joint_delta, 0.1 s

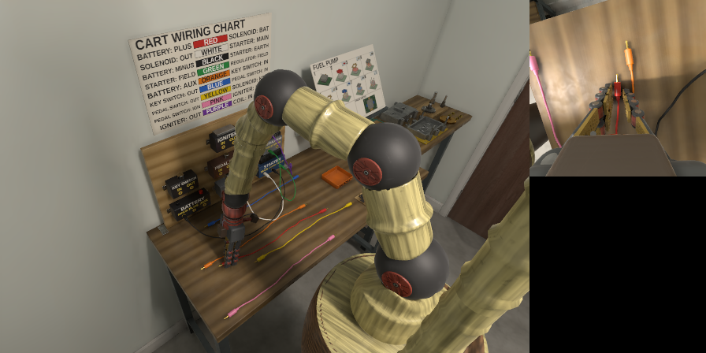R joints 4 29 43 90 33 22 -104, 535 22 903, -1 21 -98, 93 -35 -8, 20. Torso joints 402. Camera 45 434 1833, 47 -59 -65, -78 -63 1

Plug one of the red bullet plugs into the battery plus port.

R499503501499500499500490
